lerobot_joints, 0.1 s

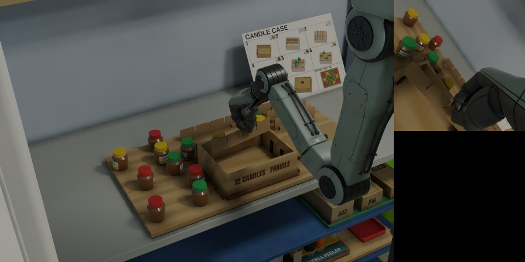R joints 15 2 118 -3 -81 -16, 557 -136 977, 0 -22 -98, 100 -7 1, 0, tips 20 48 148, 30 66 150, 8 64 149, -13 51 67. Torso joints 754. Base. Camera -394 895 1860, 64 -55 -54, -68 -74 -5
{"j1.pos": 15.2, "j2.pos": 2.0, "j3.pos": 118.4, "j4.pos": -3.1, "j5.pos": -81.0, "j6.pos": -15.8, "grip.pos": 0, "thumb_x.pos": 19.6, "thumb_y.pos": 48.1, "thumb_z.pos": 148.1, "index_x.pos": 30.4, "index_y.pos": 65.5, "index_z.pos": 149.6, "middle_x.pos": 7.9, "middle_y.pos": 64.2, "middle_z.pos": 149.3, "ring_x.pos": -13.4, "ring_y.pos": 51.5, "ring_z.pos": 67.3, "t1.pos": 754.3, "forward.pos": 0.0, "left.pos": 0.0, "turn_left.pos": 0.0}

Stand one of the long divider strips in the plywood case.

{"j1.pos": 15.4, "j2.pos": 1.0, "j3.pos": 117.8, "j4.pos": -2.6, "j5.pos": -78.6, "j6.pos": -16.2, "grip.pos": 1, "thumb_x.pos": 20.6, "thumb_y.pos": 63.1, "thumb_z.pos": 143.1, "index_x.pos": 29.0, "index_y.pos": 58.3, "index_z.pos": 146.5, "middle_x.pos": 7.3, "middle_y.pos": 55.8, "middle_z.pos": 145.4, "ring_x.pos": -13.4, "ring_y.pos": 51.5, "ring_z.pos": 67.2, "t1.pos": 754.3, "forward.pos": 0.1, "left.pos": 0.0, "turn_left.pos": 0.0}
